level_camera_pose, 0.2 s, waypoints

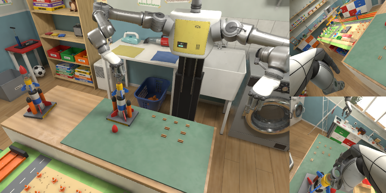R -156 512 895, 3 100 2, 78 -1 -62, 29, tips 15 26 134, 26 72 136, 7 72 135, -11 46 61. L 442 505 593, 0 100 1, 75 -1 67, 13, tips 15 -30 134, 16 -71 135, 7 -47 80, -11 -44 71. Base. Camera 830, -1 59 81, 100 1 0
R461628474503600502578499438029t500500500i500500500m500500500r500500500 L610626398500600501575499567013t500500500i500500500m500500500r500500500 B500500500

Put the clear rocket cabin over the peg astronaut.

R461630474503600502578499438015t501511497i499494499m500495499r500499500 L611626398500600501575500567013i500499500r500500499
